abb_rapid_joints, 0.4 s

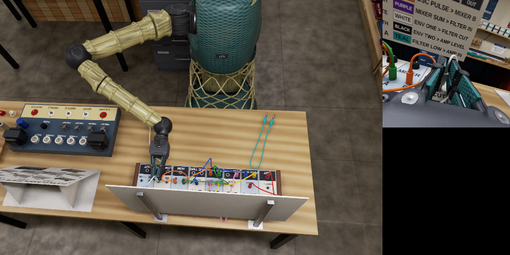R joints 108 55 52 122 -14 66 117, 837 -250 946, 100 1 -1, 1 -100 0, 12. Torso joints 528. Base. Camera 1233 19 2160, -46 -10 -88, -8 99 -7
MoveAbsJ [107.9,54.5,52.2,121.8,-14.2,66.5,117.2], vmax, fine, tool0;
g_MoveTo 12.2;
Set_torso [528.1];
Set_base [0.0,0.0,0.0];

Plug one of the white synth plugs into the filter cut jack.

MoveAbsJ [107.8,54.5,52.1,121.8,-13.9,66.2,117.1], vmax, fine, tool0;
g_MoveTo 0.0;
Set_base [0.0,0.1,0.0];
